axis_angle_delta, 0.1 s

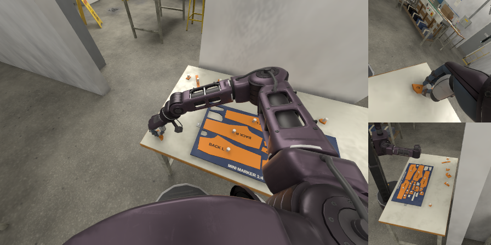R 405 63 821, 0 0 -100, 4 100 0, 6, tips 12 28 105, 20 46 106, 6 47 105, -8 34 51, -18 33 47. Base. Camera 120 -11 1344, 53 -7 -85, -14 -99 0

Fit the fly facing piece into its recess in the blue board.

position: 0.0 0.0 0.0; gripper: 0.0; thumb: 0.1 0.5 -0.1; index: 0.0 -0.2 -0.1; middle: 0.0 -0.2 -0.1; ring: 0.0 0.0 0.0; little: 0.0 0.0 0.0
base: 0.0 0.0 0.0
